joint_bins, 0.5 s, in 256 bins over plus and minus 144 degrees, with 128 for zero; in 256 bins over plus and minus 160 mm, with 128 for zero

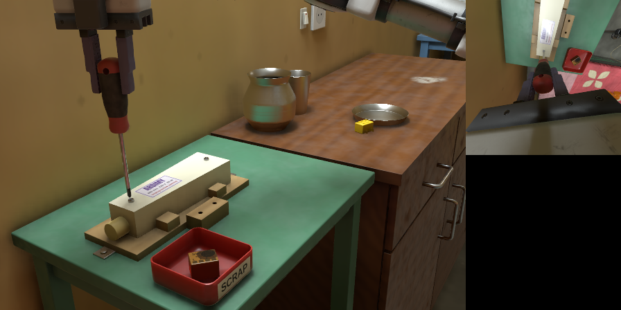R joints 1 108 -80 64 -78 106 -46, 747 334 1015, 0 0 -100, -92 -39 0, 31. Torso joints 535. Base. Camera 243 770 1179, 54 -75 -39, -82 -57 -3

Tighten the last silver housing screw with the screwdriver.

129 127 129 130 128 128 80 50 129 128 128 128
